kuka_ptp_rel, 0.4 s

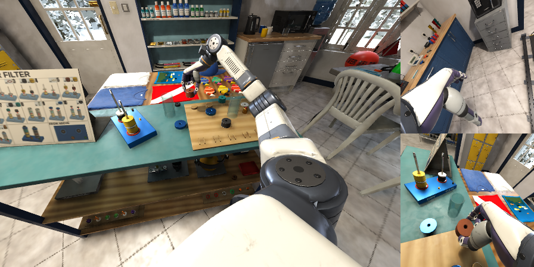R joints 69 59 -35 68 91 -89 -12, 600 -444 138, -12 27 -96, 93 36 -2, 26, tips 15 18 124, 15 73 125, 6 45 62, -10 43 56, -22 42 51. L joints 83 134 -59 105 67 -98 61, 101 731 205, -1 0 -100, 12 -99 0, 96, tips 15 12 123, 21 -106 124, 4 -106 125, -13 -107 122, -28 -104 102. Torso joints 530. Base. Head -43 44. Camera 110 -56 445, 53 -49 -69, -68 -73 0

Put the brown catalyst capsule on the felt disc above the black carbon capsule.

R: PTP_REL {A1 6.86, A2 -9.23, A3 -3.17, A4 0.40, A5 -7.34, A6 -0.24, A7 11.84}
R: GRIP(10.4)
